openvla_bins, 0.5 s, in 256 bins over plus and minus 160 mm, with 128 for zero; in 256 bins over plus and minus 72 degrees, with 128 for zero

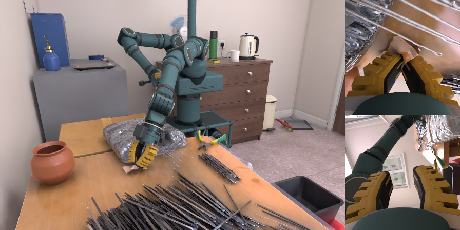R -57 -144 1125, 16 33 -93, 2 94 34, 33. L -104 145 735, -35 92 -20, 81 18 -56, 0. Camera 1104, -2 -94 -33

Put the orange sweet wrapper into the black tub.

128 128 128 128 128 128 91 127 95 116 128 128 128 0
